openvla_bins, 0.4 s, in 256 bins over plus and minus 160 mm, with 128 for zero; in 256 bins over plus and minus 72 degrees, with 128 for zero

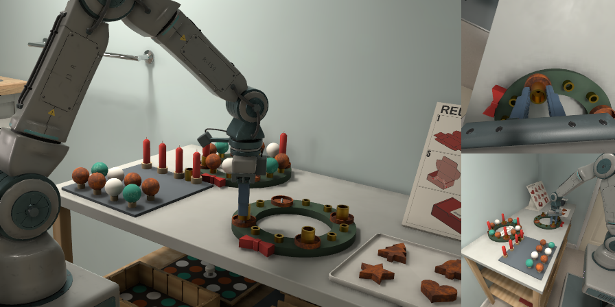R 28 114 1172, -2 96 28, 8 -28 96, 26. Base. Camera 491, 3 -96 -28

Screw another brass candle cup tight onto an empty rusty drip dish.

128 133 129 128 128 128 47 128 128 128
